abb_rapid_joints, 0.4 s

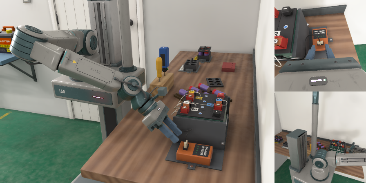R joints -7 74 65 117 -131 25 59, 285 523 77, -7 71 -71, 100 10 0, 34. Torso joints 564. Base. Camera 1020 777 583, -81 -43 -40, -45 89 -6
MoveAbsJ [-7.2,74.4,65.3,117.4,-130.5,25.5,59.1], vmax, fine, tool0;
g_MoveTo 34.4;
Set_torso [564.3];
Set_base [0.0,0.0,0.0];

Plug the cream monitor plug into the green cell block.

MoveAbsJ [-3.0,62.3,67.4,122.5,-121.5,19.9,58.5], vmax, fine, tool0;
